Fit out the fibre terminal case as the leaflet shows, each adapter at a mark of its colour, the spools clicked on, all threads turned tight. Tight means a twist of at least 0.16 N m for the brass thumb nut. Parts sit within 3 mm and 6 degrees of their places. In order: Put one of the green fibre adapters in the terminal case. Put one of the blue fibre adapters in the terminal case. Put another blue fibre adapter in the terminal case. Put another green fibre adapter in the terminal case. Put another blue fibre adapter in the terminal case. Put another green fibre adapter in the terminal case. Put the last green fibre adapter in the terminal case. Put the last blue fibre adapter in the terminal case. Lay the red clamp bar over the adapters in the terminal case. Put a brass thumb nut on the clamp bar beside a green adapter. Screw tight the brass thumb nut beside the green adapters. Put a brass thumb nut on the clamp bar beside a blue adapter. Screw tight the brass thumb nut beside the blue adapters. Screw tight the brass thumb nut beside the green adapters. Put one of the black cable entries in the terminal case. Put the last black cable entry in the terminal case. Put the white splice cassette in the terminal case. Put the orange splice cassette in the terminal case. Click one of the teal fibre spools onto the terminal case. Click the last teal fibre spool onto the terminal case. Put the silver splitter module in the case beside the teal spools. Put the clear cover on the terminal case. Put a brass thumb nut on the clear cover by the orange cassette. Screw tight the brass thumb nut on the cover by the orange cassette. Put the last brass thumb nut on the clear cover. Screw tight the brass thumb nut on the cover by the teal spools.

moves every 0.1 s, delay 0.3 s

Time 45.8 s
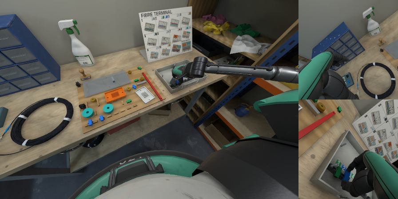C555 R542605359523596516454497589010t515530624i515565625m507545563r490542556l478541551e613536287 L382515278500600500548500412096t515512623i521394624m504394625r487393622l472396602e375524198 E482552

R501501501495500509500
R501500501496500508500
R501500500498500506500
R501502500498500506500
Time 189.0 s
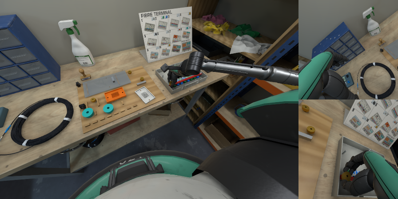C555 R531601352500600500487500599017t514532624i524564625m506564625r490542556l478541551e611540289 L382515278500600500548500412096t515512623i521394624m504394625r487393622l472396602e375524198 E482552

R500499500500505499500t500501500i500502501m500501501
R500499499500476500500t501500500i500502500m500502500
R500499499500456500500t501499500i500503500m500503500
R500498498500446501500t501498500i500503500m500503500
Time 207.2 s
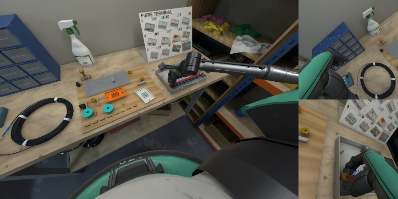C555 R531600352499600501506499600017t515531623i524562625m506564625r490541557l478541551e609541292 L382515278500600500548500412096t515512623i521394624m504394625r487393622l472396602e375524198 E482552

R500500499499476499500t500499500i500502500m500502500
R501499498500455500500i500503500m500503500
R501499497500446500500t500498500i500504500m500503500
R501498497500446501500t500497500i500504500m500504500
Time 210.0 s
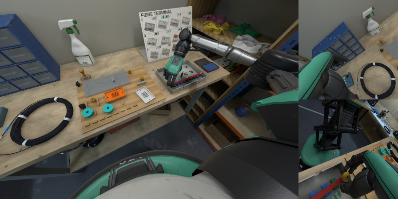C555 R532600351500600500452500412030t515524625i524569625m506569625r490540566l479539559e589545309 L382515278500600500548500412096t515512623i521394624m504394625r487393622l472396602e375524198 E482552

R500500499500542500500t501512496i499496498m500495497r500500497l501500497e531494478
R501499499500552500500t501509497i499498499m500497498
R500499498500555500500t502510497i500496499m500497499r500500497
R500499498499556501500t503516495i499492498m500493498r500500497l501500497
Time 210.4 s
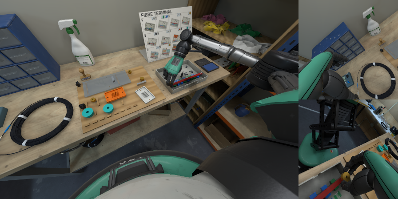C555 R532600351500600500441500420019t515530625i524565625m506564625r490540566l479539559e592545307 L382515278500600500548500412096t515512623i521394624m504394625r487393622l472396602e375524198 E482552

R499499498499555501500t504519493i499490497m500492497r500500497
R499499498500551501500m500491497r500500497
R498498498500546501500t504518494i499491498r500500497l500500498
R498499498500543501500t504517495m499492498
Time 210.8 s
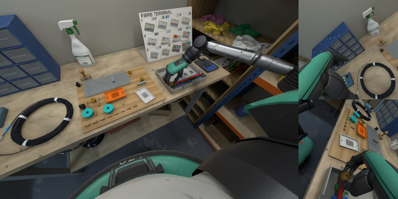C555 R532601352501600500401501483017t514532623i524565624m506564624r490540562l479539556e606541295 L382515278500600500548500412096t515512623i521394624m504394625r487393622l472396602e375524198 E482552

R497499498500542500500t504516495i499492498m499493498r500501498l500501498
R497499498500541500500t504513496i499494498m500495498
R497500498499542500500t504510497i499496499m500497499r499501498l500501499
R497500498499544500500t504508498i499497499m500498499r499501499l500501499
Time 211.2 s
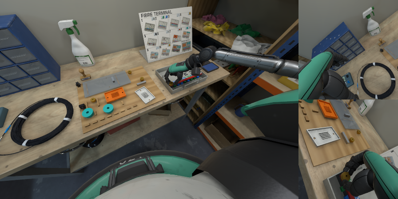C555 R532601351501600500413501549016t513532624i524564625m506563624r491539559l479539553e614537285 L382515278500600500548500412096t515512623i521394624m504394625r487393622l472396602e375524198 E482552

R497500499500547499500t504507498
R498500500500551499500r500502499l500501499e481513526
R498500501500554499500t504508498
R498500501500555499500t504510498i499495499m500496499
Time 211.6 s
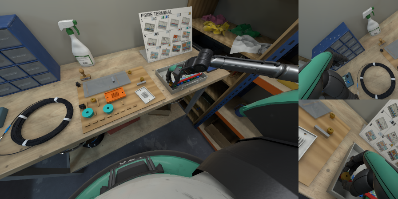C555 R532601351500600499457501590017t513532624i524564625m506563625r490541557l479540552e614537285 L382515278500600500548500412096t515512623i521394624m504394625r487393622l472396602e375524198 E482552

R498500501500545499500t502506499i500497500m500498500
R499500501500525498500t500501500i501500500m500501500r500499500
R499500501500499499500t500499500i500501500
R499499500500471500500t501499500i500502500m500502500
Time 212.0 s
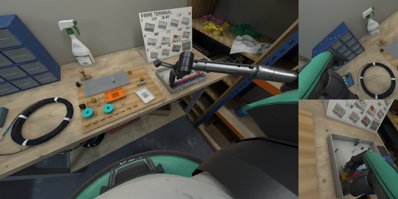C555 R531601352499600500520500598017t514531624i524564625m506563624r490542556l478541551e604544297 L382515278500600500548500412096t515512623i521394624m504394625r487393622l472396602e375524198 E482552

R500499499500453500500t501498500i499503500m500502500
R500498498500446501500t501498500i500504500m500503500
R500498498501446501500t500497500m500503500
R501498499501450501500i500501500r500500501l500500501
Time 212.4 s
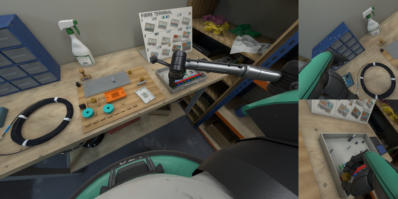C555 R531601352500600500533500594020t513529624i524565625m506565625r490541556l478541551e604545298 L382515278500600500548500412096t515512623i521394624m504394625r487393622l472396602e375524198 E482552

R501499500501453501500t501497500r500500503l500499504
R501499501501456502500t501497500i500501500m500501500r500499504l501497504
R502499501501458502500r500499507l501498505
R502499501500459501500l500500503
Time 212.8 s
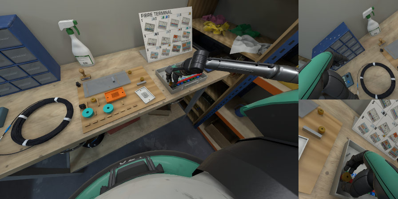C555 R531600351501600500460501592027t514527624i524569625m506568625r490541557l478541551e614537286 L382515278500600500548500412096t515512623i521394624m504394625r487393622l472396602e375524198 E482552

R501499501500458501500m501501500l500500503
R500499501500456501500r500500502l500500503e489507517
R500499501500453501500r500500502l500500502
R500499502500448501500
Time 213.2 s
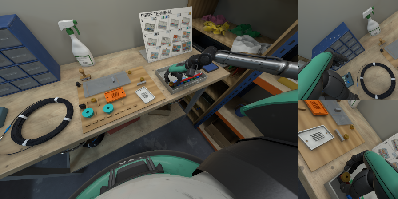C555 R532600351501600500414501552030t515524624i524569625m506569625r490540563l479539556e615536285 L382515278500600500548500412096t515512623i521394624m504394625r487393622l472396602e375524198 E482552

R500500501500445500500l500500501e470514533
R500500500500444500500
R500500500500444500500
R500500501500446500500t500502500m500499500e460505531
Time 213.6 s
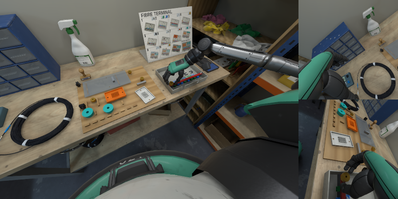C555 R532600351500600500400500497031t515524624i524570625m507570625r490540566l478539559e608540294 L382515278500600500548500412096t515512623i521394624m504394625r487393622l472396602e375524198 E482552

R500500501500463499500t500505500i500496500m500496500
R501500500500484498500
Rt500504500m500496500
R501501499500502499500t500503500i500496500m500496500
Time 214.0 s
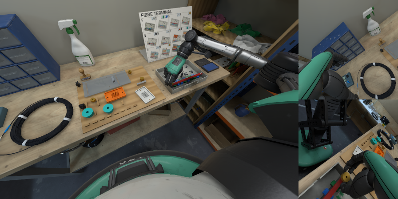C555 R532600351498600500439499420030t515524624i524570625m507570625r490540566l478539560e593544307 L382515278500600500548500412096t515512623i521394624m504394625r487393622l472396602e375524198 E482552

R500501500500519500500t501506499i500498500r500500499l501500499
R500500500500539500500t502514496i499494499m499494498r500500497l501500497
R500499499499551500500
R500499498499555500500t501514496i499493498m499492497r500500497
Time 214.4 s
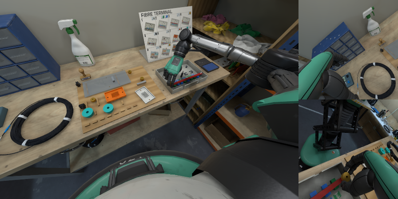C555 R532600351500600500451500413021t515529624i524565625m507566625r490540566l478539560e590544309 L382514278500600500548500412096t515512623i521394624m504394625r487393622l472396602e375524198 E482552

R499499499500556500500r500500497l501500497e536484465
R499499499500555501500
R499498499500551501500r500500497
R499499499500546501500t502511497i499496499m500494498r500500497l500500498
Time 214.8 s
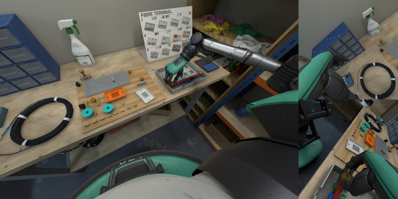C555 R532600351501600500408501460017t515532624i523563625m506565625r490540563l479539557e602543299 L382514278500600500548500412096t515512623i521394624m504394625r487393622l472396602e375524198 E482552

R498499500500543501500t502509497i499497499m500495498l500500498
R498499499500542500500t502508498i499498499r500501497
R498499499500541500500t501507498l500501498
R498500499500541500500m500496499
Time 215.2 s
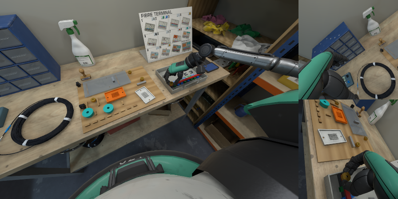C555 R532601351501600500405501531017t514532624i524563625m506564625r491540560l479539554e613537288 L382515278500600500548500412096t515512623i521394624m504394625r487393622l472396602e375524198 E482552

R499500499500543500500t502509498m500495499r499501499
R499500500500546499500t502510498i500497500m500494498l500501499
R499500501499550499500i500496499r499501499
R499500501499553499500r500502499e475516532
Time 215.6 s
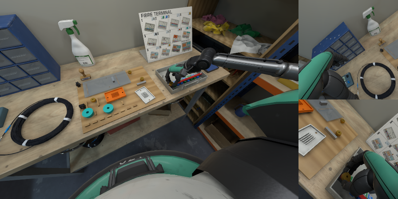C555 R531601351500600500439500579017t514531624i523563624m506565625r491541557l479540552e615536284 L382515278500600500548500412096t515512623i521394624m504394625r487393622l472396602e375524198 E482552

R500501501499555498500t502507498i500497499m500495498l500501500
R500500502500550498500t501504499i500499500m500497499r500501500
R500500501500532498500t500501500m500499500r500499500
R501500500499508498500t500501500i500501500m500501500l500499500
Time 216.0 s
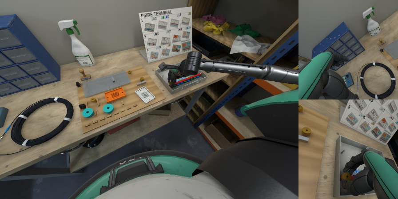C555 R531600352498600500505500600017t514532624i524563625m506565625r490542556l478541551e609541292 L382515278500600500548500412096t515512623i521394624m504394625r487393622l472396602e375524198 E482552

R501500499499479499500t500499500i500502500m500502500
R501499498500457500500t500499500i500503500m500502500
R501498498500446500500t500498499i500504500m500503500
R501498498501445501500t500494499i500505500m500504500r500499502l501500501
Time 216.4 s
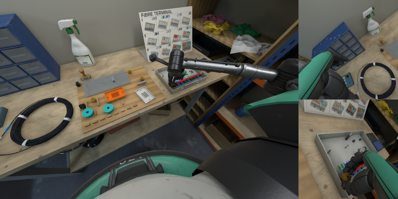C555 R531600352499600501549500587018t514530625i524562625m506565625r490542556l478542551e600545300 L382515278500600500548500412096t515512623i521394624m504394625r487393622l472396602e376524198 E482552

R501498499501448501500m500503500r500499506l501499503
R501499499501452501500r500499505l501499506
R501499500501455501500t501499501
R502499501500458502500r500500502l500499504
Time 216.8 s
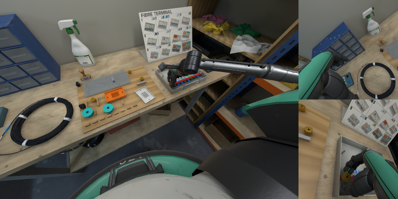C555 R531600351501600500482500598025t514528624i524567625m506569625r490541556l478541551e611539289 L382515278500600500548500412096t515512623i521394624m504394625r487393622l472396602e375524198 E482552

R502499502500459501500i500501501r500500502
R501499502501458501500r500500502l500500502
R501499501501457501500r500500502
R501499501500454501500r500500502l500500502e485507522
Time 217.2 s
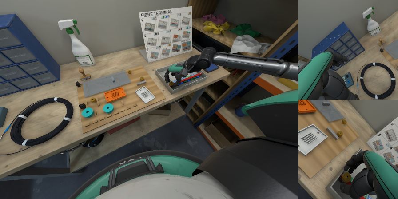C555 R531600351501600500426501567031t515524624i524569625m506570625r490540562l479539557e615536284 L382515278500600500548500412096t515512623i521394624m504394625r487393622l472396602e375524198 E482552

R500499501500449501500r500500502
R500499501500446501500
R500500501500445500500r500500501
R500500501500444499500
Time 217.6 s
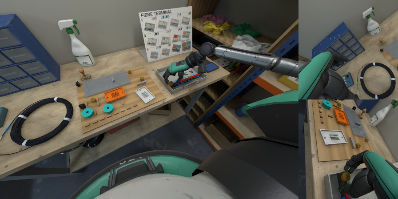C555 R532600351501600501402501520031t515524625i524570626m506570625r490540564l478539559e611538290 L382515278500600500548500412096t515512623i521394624m504394625r487393622l472396602e375524198 E482552

R500500501500444499500e458506533
R501500500500456499500
R500499500500477499500
hold
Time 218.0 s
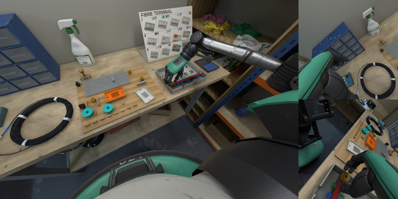C555 R532600351499600501421500438031t515524625i524570626m506570625r490540566l478539560e598543303 L382514278500600500548500412096t515512623i521394624m504394625r487393622l472396602e375524198 E482552

R501500500
hold
Rt500506500i500494500m500495500
R501501500
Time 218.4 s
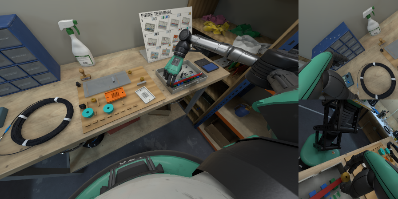C555 R532600351499600500452500412031t515524625i524570626m506570625r490540566l478539560e590544309 L382515278500600500548500412096t515512623i521394624m504394625r487393622l472396602e376524198 E482552

R501501500500501500500i500494500m500495500
Rt500503499i500497499m500499499
R500500500500513500500t501507497i499496498m500496498r500500498l501500498
R500500500500535500500t500501500i500499500m500496500r500500501l501500500
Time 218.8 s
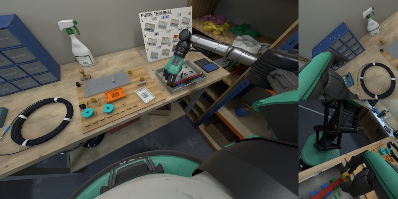C555 R532600351500600500452500412023t515528625i524566626m506567626r490540566l478539560e589544309 L382515278500600500548500412096t515512623i521394624m504394625r487393622l472396602e375524198 E482552

R500500500500551500500t500502500i500498500m500498500r499500500
R501499499500556500500t500508498i499495499m500495498r500500499l500500499
R500499499499557501500t501515495i499491497m499492496r500500497l500500497e538485464
R500499500500557501500t502511497i499493498m499493497l501500497
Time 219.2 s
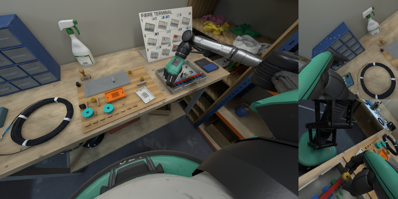C555 R532601351500600500434501425018t515531624i524563625m507566625r490540565l479539559e594544306 L382515278500600500548500412096t515512623i521394624m504394625r487393622l472396602e376524198 E482552

R499499500500554501500t502508498i499495499m500494498r500500497l501501497
R499499500500549501500t502507499r500500497
R499499500500544501500t501505499i499496499m500496499l500500498
R499499500500541500500t501505499i499497499m500497499r500500497l500500498
